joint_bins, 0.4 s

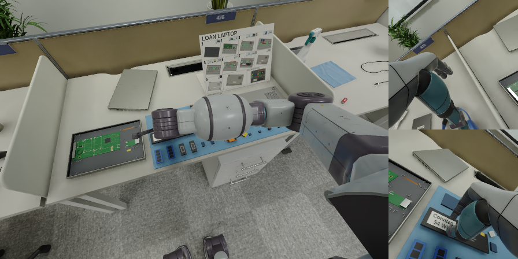R joints 74 34 -82 122 18 -90 86, 581 3 818, 1 2 -100, 100 -6 1, 6, tips 21 39 153, 24 77 155, 9 54 93. L joints 35 51 18 107 53 -89 2, 642 580 1023, 0 0 -100, -100 0 0, 119, tips 21 13 152, 30 -130 154, 6 -130 154. Torso joints 480. Base. Head -17 58. Camera 182 -20 1428, 51 -15 -85, -29 -96 0

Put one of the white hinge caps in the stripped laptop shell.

125 174 129 147 133 159 114 13 128 128 128 128 128 128 128 128 128 128 128 128 128 128 128 128 255 128 128 128 128 128 128 128 128 128 128 128 128 128 128 128
